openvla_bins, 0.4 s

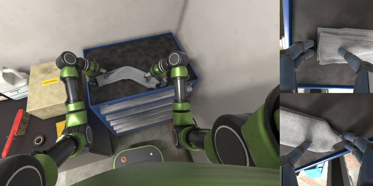R 88 -66 813, -8 45 89, 98 20 -1, 74, tips 0 -44 146, 12 46 146, -12 47 146. L -248 -82 821, 10 42 90, 90 -43 10, 52, tips 0 34 146, 12 -35 146, -12 -35 146. Base. Camera 1311, 0 -46 -89

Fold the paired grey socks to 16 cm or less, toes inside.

124 127 128 128 128 128 121 128 134 128 128 125 129 128 126 128 132 127 129 128 128 128 79 128 122 128 128 131 129 128 130 128 128 128 128
